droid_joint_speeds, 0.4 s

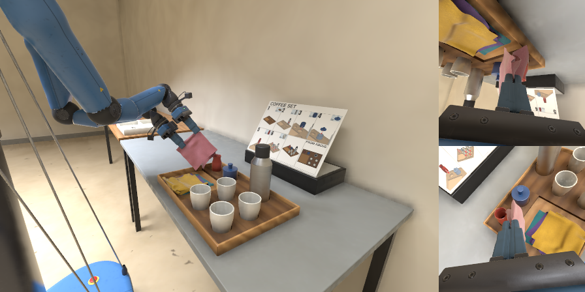R joints -37 23 81 -43 -95 -105, 582 -24 1021, 48 -48 -73, -70 -71 0, 2. L joints -13 -2 98 27 -58 -39, 534 24 945, 52 -51 -68, 71 71 1, 2. Torso joints 798. Base. Camera 172 -850 1233, 52 80 -30, 84 -54 2

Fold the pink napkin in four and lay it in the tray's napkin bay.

[0.01, -0.03, -0.09, 0.01, 0.09, 0.08, 0.99, -0.02, 0.00, -0.12, 0.03, 0.12, -0.05, 1.00, 0.000, 0.000, 0.000, 0.000]
